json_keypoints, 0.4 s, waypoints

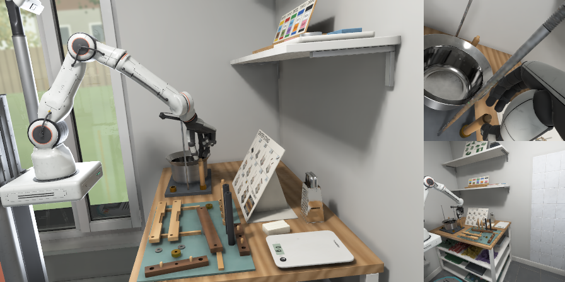R 636 157 184, 0 4 -100, 53 85 3, 34, tips 21 39 176, 34 94 178, 9 94 177, -14 57 94, -30 55 84. Base. Camera 656 -1246 554, 3 98 -21, 100 -5 -8
{"arm": {"points": [635.1, 152.6, 303.9, 621.5, 134.3, 183.1, 649.8, 179.8, 184.9], "thumb": [21.0, 39.0, 176.2], "index": [33.8, 93.7, 177.7], "middle": [8.9, 94.3, 177.5], "ring": [-14.2, 57.0, 94.0], "little": [-30.3, 55.4, 84.4]}, "base": [0.0, 0.0, 0.000]}

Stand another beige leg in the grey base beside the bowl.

{"arm": {"points": [637.7, 150.1, 308.2, 623.5, 131.3, 187.4, 652.3, 177.6, 189.2], "thumb": [20.9, 38.1, 176.2], "index": [33.8, 94.1, 177.7], "middle": [8.9, 95.3, 177.4], "ring": [-14.3, 56.9, 94.0], "little": [-29.9, 56.0, 83.9]}, "base": [0.1, 0.1, 0.000]}
